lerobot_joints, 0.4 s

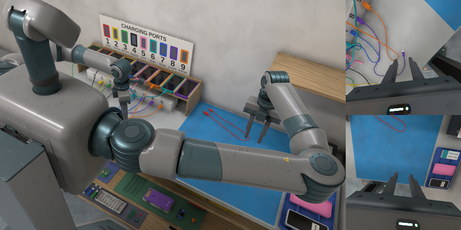R joints 97 77 -92 111 93 -93 35, 499 -489 1097, 0 0 -100, -1 -100 0, 40. L joints 72 31 -88 123 73 -92 46, 463 94 952, 0 0 -100, -71 -71 0, 39. Torso joints 809. Base. Camera -280 -501 1839, 66 31 -68, 47 -88 6
{"right_j1.pos": 96.5, "right_j2.pos": 76.8, "right_j3.pos": -92.3, "right_j4.pos": 110.9, "right_j5.pos": 92.6, "right_j6.pos": -93.3, "right_j7.pos": 34.5, "right_grip.pos": 31, "left_j1.pos": 72.2, "left_j2.pos": 31.1, "left_j3.pos": -87.8, "left_j4.pos": 122.9, "left_j5.pos": 73.4, "left_j6.pos": -92.3, "left_j7.pos": 46.1, "left_grip.pos": 30, "t1.pos": 808.8, "forward.pos": 0.0, "left.pos": 0.0, "turn_left.pos": 0.0}

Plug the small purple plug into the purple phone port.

{"right_j1.pos": 96.5, "right_j2.pos": 76.8, "right_j3.pos": -92.2, "right_j4.pos": 111.0, "right_j5.pos": 92.6, "right_j6.pos": -93.4, "right_j7.pos": 34.5, "right_grip.pos": 31, "left_j1.pos": 68.4, "left_j2.pos": 31.0, "left_j3.pos": -90.1, "left_j4.pos": 120.7, "left_j5.pos": 68.3, "left_j6.pos": -89.6, "left_j7.pos": 44.4, "left_grip.pos": 30, "t1.pos": 808.9, "forward.pos": 0.2, "left.pos": 0.0, "turn_left.pos": 0.0}
